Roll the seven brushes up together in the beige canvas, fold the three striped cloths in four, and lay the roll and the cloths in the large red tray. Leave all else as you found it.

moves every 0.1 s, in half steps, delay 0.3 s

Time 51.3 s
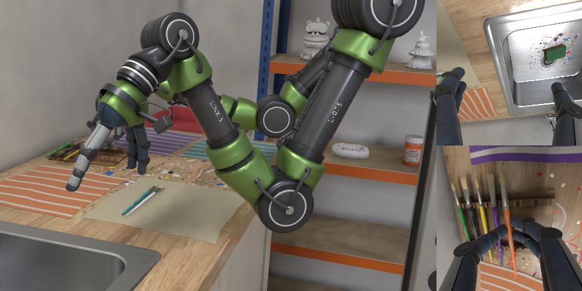C515 R424591585472595515594530483003t500490645i512510647m488510646e540566576 L458565443476597507449494414126t500575645i512426647m488426647e531580464

R550488404
R560496402496504500500
R566498401494504500500
R572498405494504500500
R574500407494504500500
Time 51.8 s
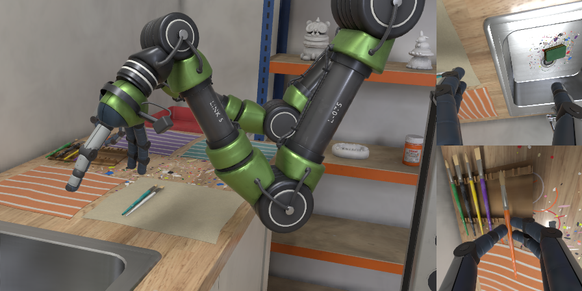C515 R431586570471595515593531482003t500490645i512509647m488510646e543568570 L458565443476597507449494414126t500575645i512426647m488426647e531580464

R578502409494504500500
R578502409494504500500
R578500409494504498500
R576502407494504498500
R574502407494504498500
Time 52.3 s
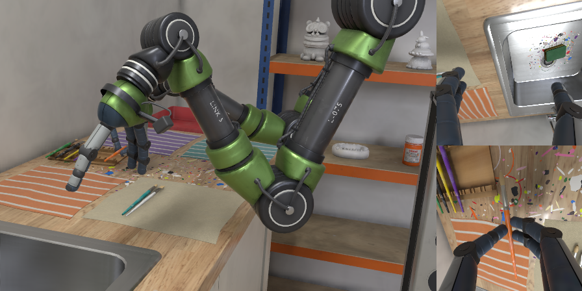C515 R444586551471595512592531478003t500490645i512509647m488510646e553573563 L458565443476597507449494414126t500575645i512426647m488426647e531580464

R572504405494504500500
R566504407494504500500
R558506410494504500500
R547512419
R535518429
